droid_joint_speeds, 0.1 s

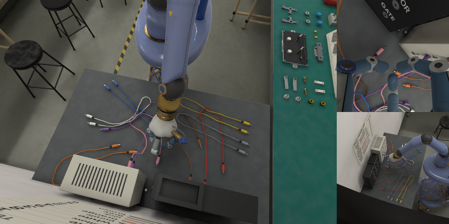R joints -31 32 -17 115 -32 6 119, 586 112 140, 51 -5 -86, 30 -92 23, 15, tips 0 -16 133, 14 7 132, -13 8 132. Torso joints 574. Base. Camera 727 165 809, -39 -7 -92, -22 98 2

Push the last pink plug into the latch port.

[-0.25, 0.50, -0.30, -0.02, 0.15, -0.45, 0.11, 0.89, 0.000, 0.000, 0.000, 0.000, 0.000, 0.000, 0.000, 0.000, 0.000, 0.000, 0.000, 0.000, 0.00]
